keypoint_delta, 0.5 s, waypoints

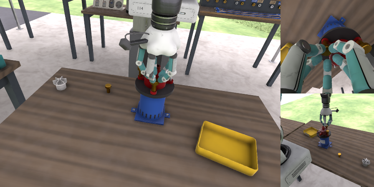R 65 267 445, 2 99 10, 46 -10 88, 23, tips 0 -19 146, 18 -6 146, 11 16 146, -11 16 146, -18 -5 145. Base. Camera 475, 4 60 80, 100 -7 0

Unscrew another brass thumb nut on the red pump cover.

R500502498468497535532503465t500495501i504500500m502502500r498503501l496498501 B500500500
